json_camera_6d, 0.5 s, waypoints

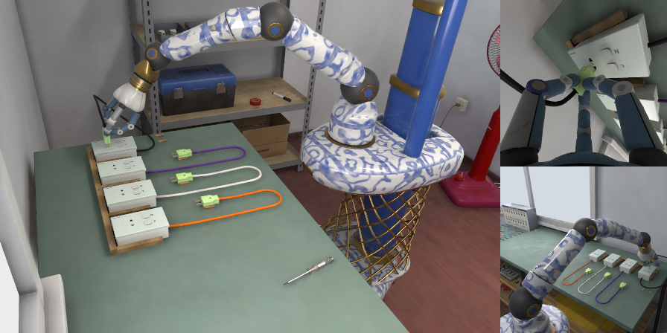R -397 -103 1225, -59 78 20, 70 62 -37, 10, tips 0 -16 146, 6 3 142, -14 9 147. Base. Camera 686, 5 -84 -54
{"arm": {"position": [-0.397, -0.103, 1.225], "rotation": [0.415, 0.074, 0.907, 0.696, 0.616, -0.369], "gripper": 0.010, "thumb": [0.000, -0.016, 0.146], "index": [0.006, 0.003, 0.142], "middle": [-0.014, 0.009, 0.147]}, "base": [0.000, 0.000, 0.000]}

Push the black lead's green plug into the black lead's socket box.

{"arm": {"position": [-0.397, -0.104, 1.228], "rotation": [0.416, 0.073, 0.907, 0.696, 0.616, -0.369], "gripper": 0.000, "thumb": [0.000, -0.009, 0.143], "index": [0.006, 0.003, 0.142], "middle": [-0.007, 0.000, 0.142]}, "base": [0.000, 0.000, 0.000]}
